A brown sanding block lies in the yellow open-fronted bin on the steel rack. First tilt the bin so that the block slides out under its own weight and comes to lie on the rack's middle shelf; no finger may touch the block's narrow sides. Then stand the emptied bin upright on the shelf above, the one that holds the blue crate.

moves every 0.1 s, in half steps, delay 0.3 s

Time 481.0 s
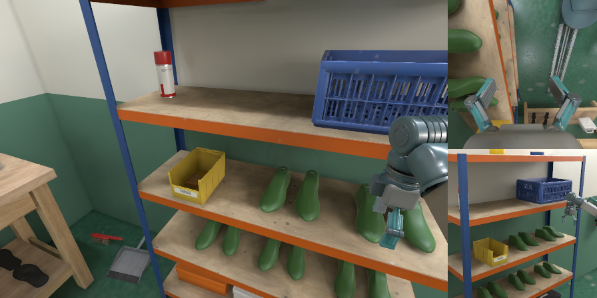C528 R585599341500600501461501408096e584553318

hold
R496502502500498498500
R489502505503494492497
R479506510506488485500
R466508515511482477497
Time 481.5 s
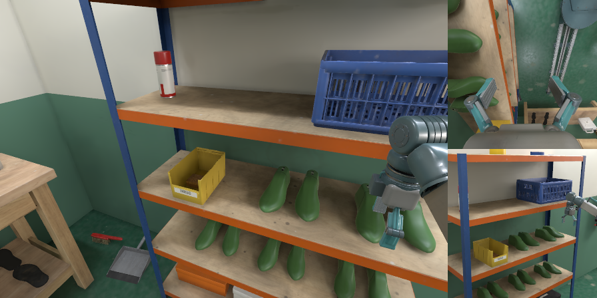C528 R585599341500600501461501408096e584553318

R456512519511478469500
R447514525514474465497
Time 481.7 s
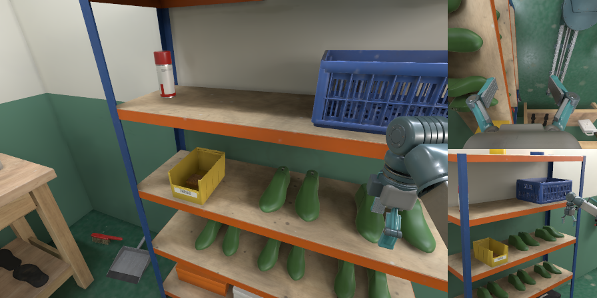C528 R584599341502600502462502407093e583553318

R440516530514472463500
R438516532516472463497
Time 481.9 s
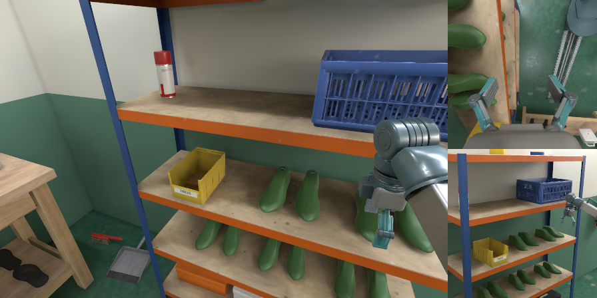C528 R581600343509599505468508406090e578554317

R434516533516472463500
R430518535516472463497
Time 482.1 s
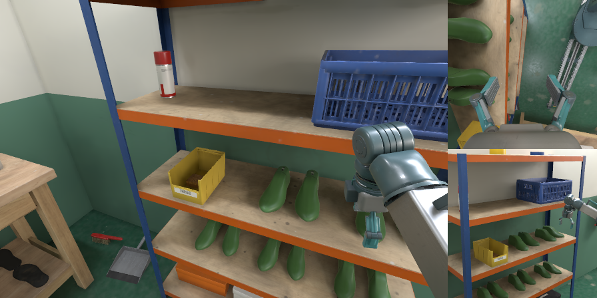C528 R575602346522597511479516404087e565557316

R426520538514472461500
R423520542514472461497
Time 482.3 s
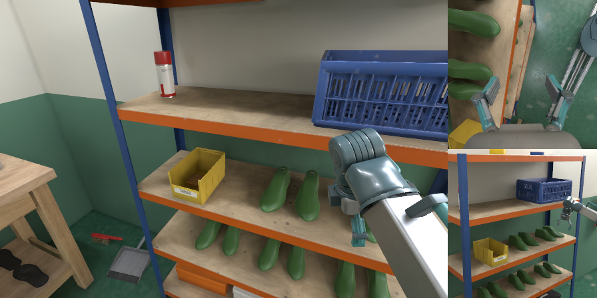C528 R571603348529594516487521403085e560559316

R421520544516472463500
R419520546516472463497
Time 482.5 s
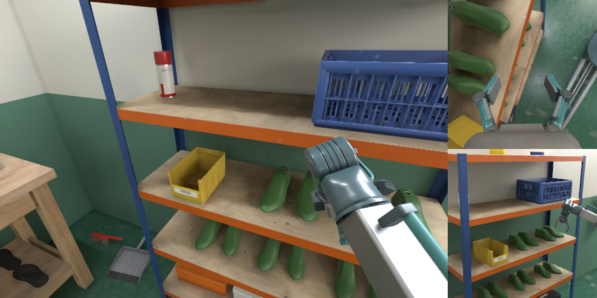C528 R563605352540588525500527404082e546564315

R414522549516472463500
R410522551514472463497
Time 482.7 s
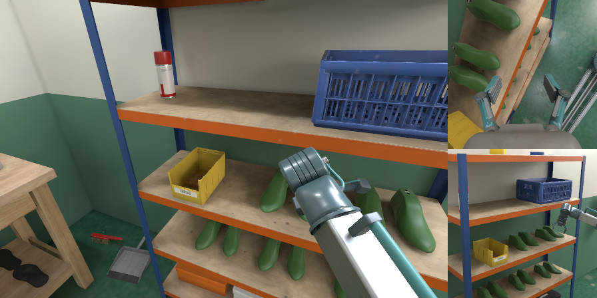C528 R558606355546584530509530405079e541566315

R406524554514472463500
R404524556514470463497
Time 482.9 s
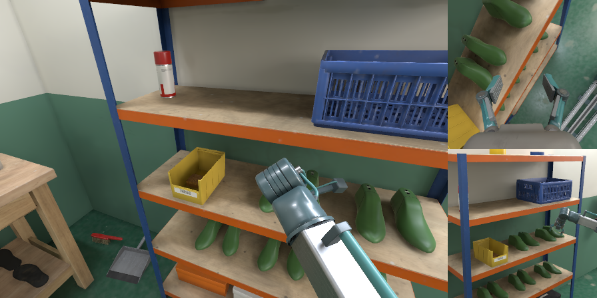C528 R551608358552577538520532408076e532571314

R399526558516470463500
R397526559516470463497
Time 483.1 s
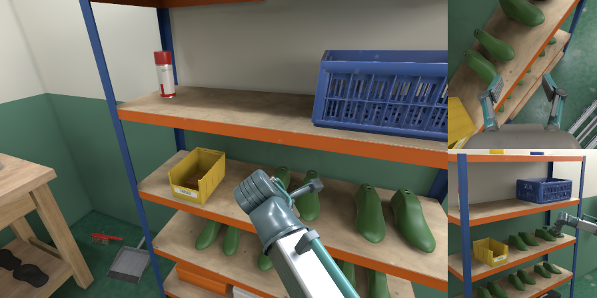C528 R543610363556569546532533411074e523576315

R393526563516472463500
R391528565514472463497
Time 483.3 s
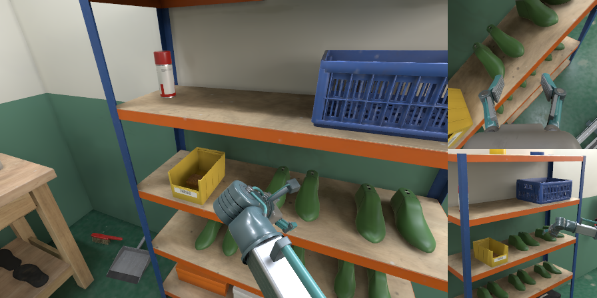C528 R535612368559560554543533416071e514582315

R386530566514472463500
R384530568514472463497
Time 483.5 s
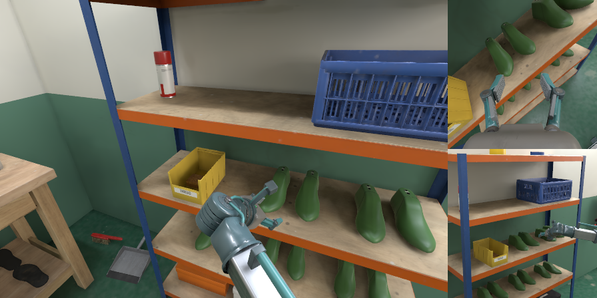C528 R526614373560551562554531422068e505589316

R384530570516472463500
R382530572514472465500
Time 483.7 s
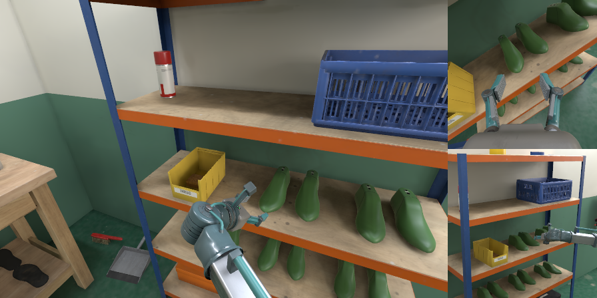C528 R514617380560539570565527429065e493599319

R382530572514472465500
R382530570514474467496
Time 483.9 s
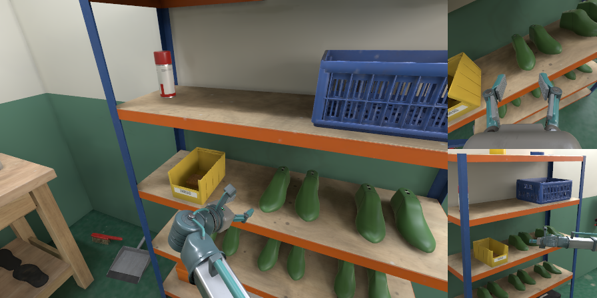C528 R506619385559531575572523434062e488602321

R384530570514474467500
R388530567513476469500
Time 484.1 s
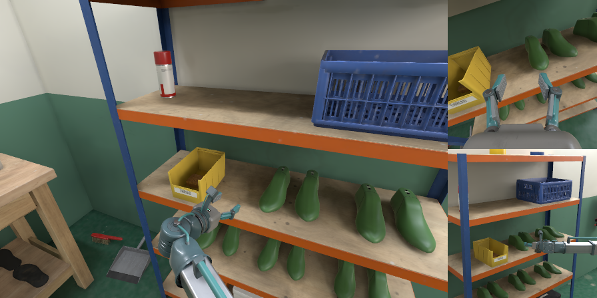C528 R496622391555522581579518441062e481609324

R404526556511480475500
R429518543508484481500
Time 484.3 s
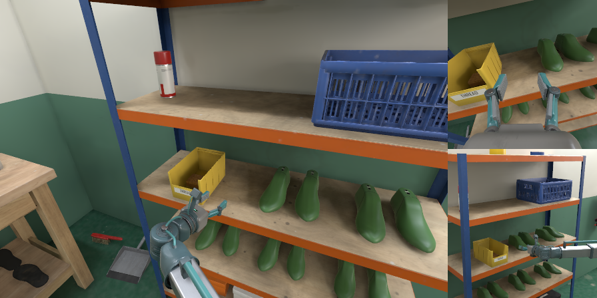C528 R486624397551513585585512448058e473616328

R457512528503490488500
hold
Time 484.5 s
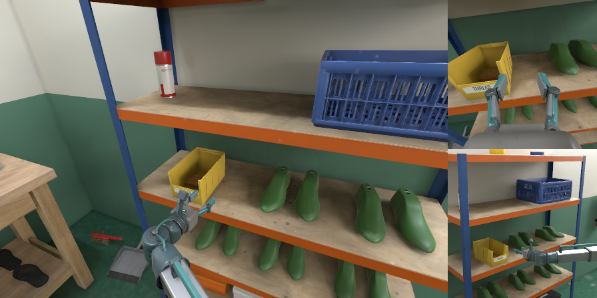C528 R476627403545505589589505455058e467622331

hold
hold
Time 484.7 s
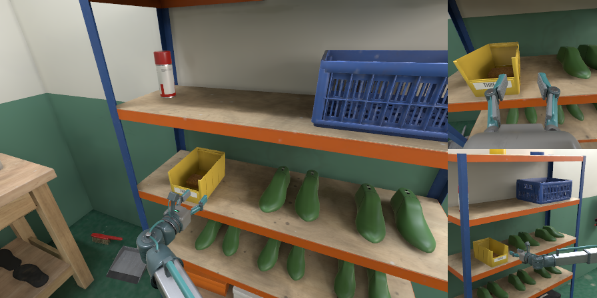C528 R470629407542501591591501458058e462626335

hold
B505500500
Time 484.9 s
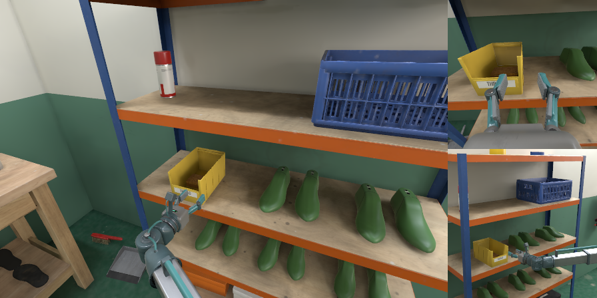C528 R468629408540500591591500460058e460628336

B516500500
B531500500
B545500500
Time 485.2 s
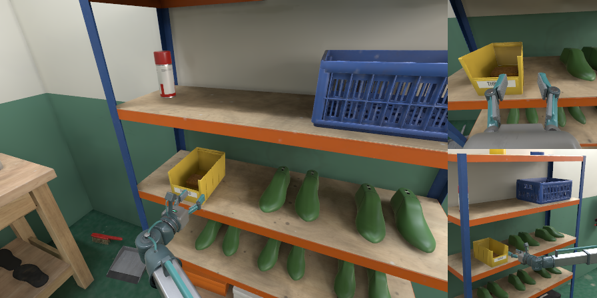C528 R468629408540500592592500460058e460628336

B554500500
B557499500
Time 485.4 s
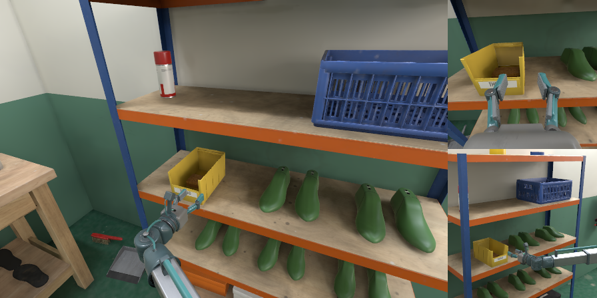C528 R466629409540500592592500460058e458628337

B554499500
B546500500
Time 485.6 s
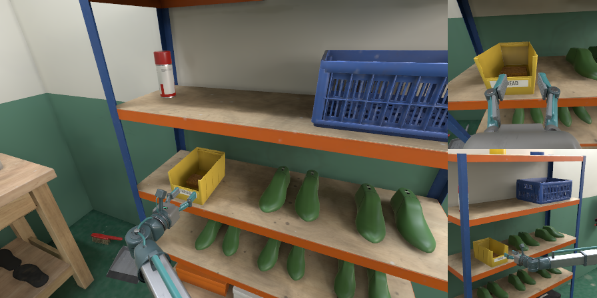C528 R458629412540500592592500460058e450628340

B534500500
B519500500
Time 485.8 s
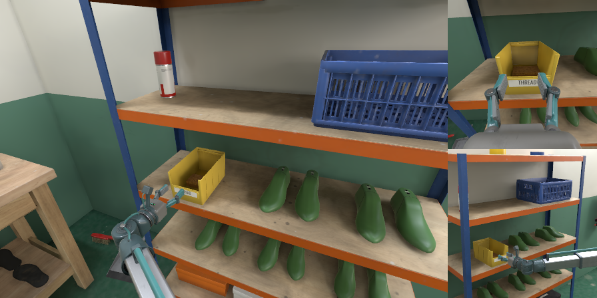C528 R443629419540500592592500460058e433628348

hold
R502496498
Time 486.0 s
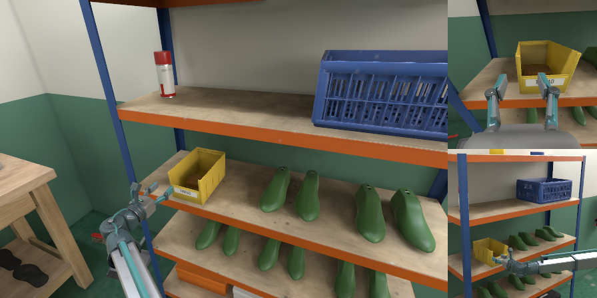C528 R434629423540500591591500460058e425628351

hold
hold
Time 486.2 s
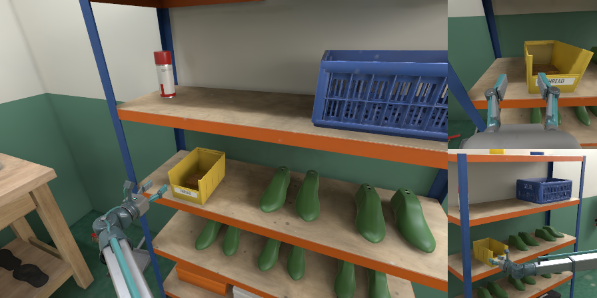C528 R431629424540500591591500460058e423628352

hold
hold
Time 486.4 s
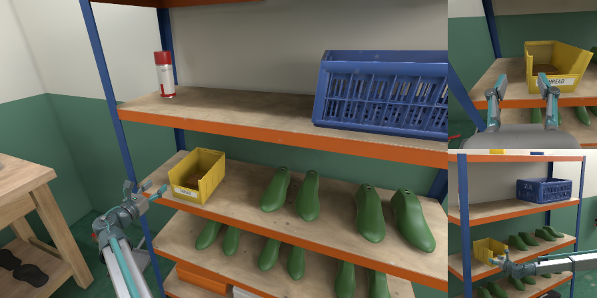C528 R432629424540500591591500460058e424628352

R510500505
R521498514500498500500
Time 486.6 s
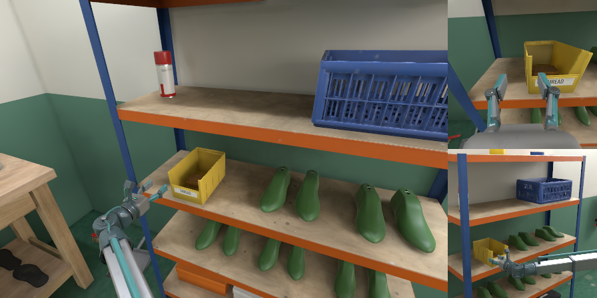C528 R432629424540500592592500460058e424628352

R537496532
R547496551500496500500
R549496570
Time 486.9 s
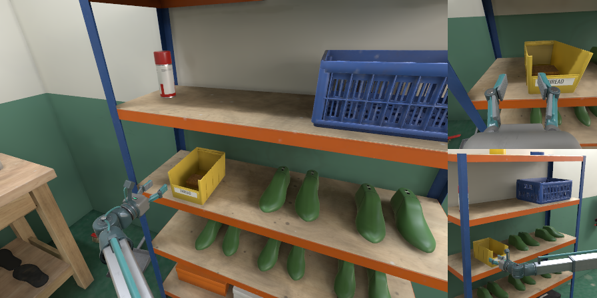C528 R432629424540500592592500460058e424628352

R548498582
R541498585
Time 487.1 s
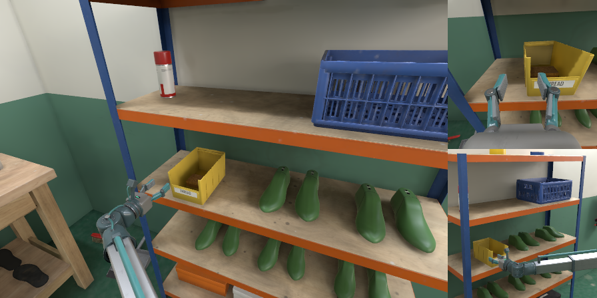C528 R435629426540500592592500460058e427628354

R534500580500500500476
R527500569
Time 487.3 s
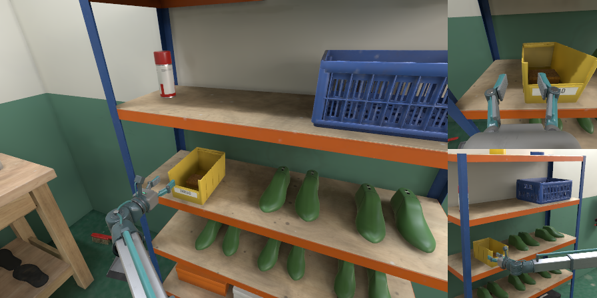C528 R439628431539500592592500461058e431627358

R520500556
R514500540
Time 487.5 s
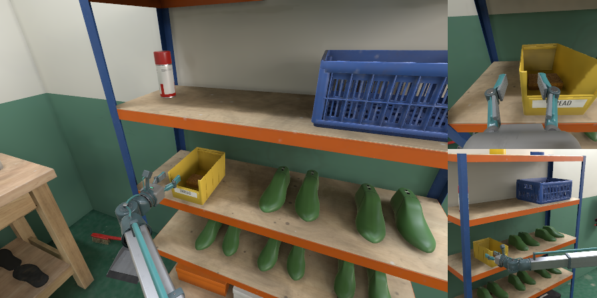C528 R443628439538500592592500462058e434627365

R507500525
hold
